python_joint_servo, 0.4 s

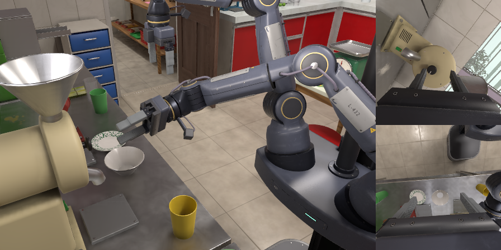R joints 22 6 7 70 -20 98 -19, 386 -431 1211, 0 0 -100, 0 100 0, 110. L joints -71 71 -32 63 -77 49 49, 597 -225 1139, 98 10 -16, 9 50 86, 59. Torso joints 529. Camera 778 409 1553, -43 -74 -52, -86 51 -1
right.servo_j([0.375, 0.103, 0.115, 1.224, -0.353, 1.712, -0.330])
right.gripper.move(0.110)
left.servo_j([-1.231, 1.235, -0.561, 1.096, -1.335, 0.858, 0.862])
left.gripper.move(0.059)
torso.move(0.529)

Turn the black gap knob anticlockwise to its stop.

right.servo_j([0.375, 0.102, 0.115, 1.225, -0.353, 1.712, -0.330])
left.servo_j([-1.170, 1.411, -0.663, 0.957, -1.501, 0.763, 0.977])
